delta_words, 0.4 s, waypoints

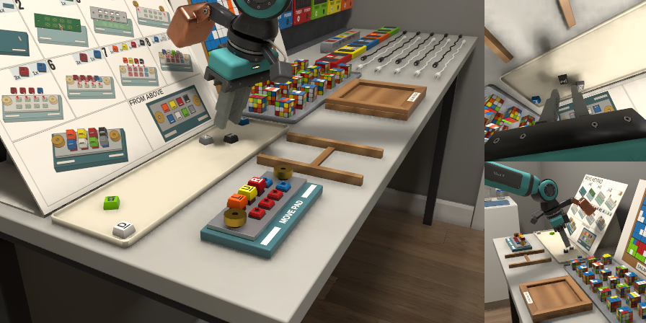R -25 249 751, -25 94 23, -67 0 -75, 24. Camera 293, 0 40 92, 100 1 0

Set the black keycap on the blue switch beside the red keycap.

R down 18 tipaway 0
